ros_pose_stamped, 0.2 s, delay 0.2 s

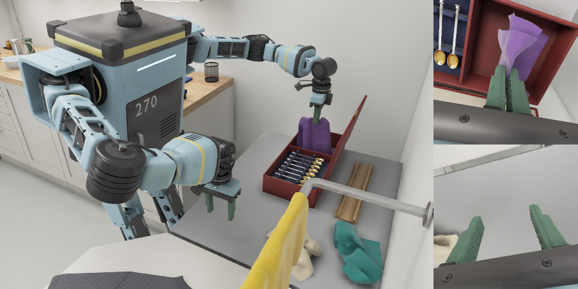R 366 -92 93, 1 0 -100, -100 0 -1, 60. L 471 478 170, -1 -1 -100, -5 100 0, 4. Base. Camera 747 -718 750, -45 73 -50, 86 51 -2
right_pose: {position: {x: 0.3660, y: -0.0923, z: 0.0929}, orientation: {x: -0.706, y: 0.708, z: -0.002, w: 0.004}}
right_gripper: {position: 0.0603}
left_pose: {position: {x: 0.4707, y: 0.4776, z: 0.1697}, orientation: {x: 0.027, y: -1.000, z: 0.003, w: 0.005}}
left_gripper: {position: 0.0040}
base: {forward: 0.0000, left: 0.0000, turn_left: 0.000}

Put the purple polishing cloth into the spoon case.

right_pose: {position: {x: 0.3660, y: -0.0924, z: 0.0929}, orientation: {x: -0.706, y: 0.708, z: -0.002, w: 0.005}}
left_pose: {position: {x: 0.4703, y: 0.4530, z: 0.1422}, orientation: {x: 0.010, y: -1.000, z: 0.002, w: 0.006}}
left_gripper: {position: 0.0000}
base: {forward: -0.0001, left: 0.0000, turn_left: 0.000}
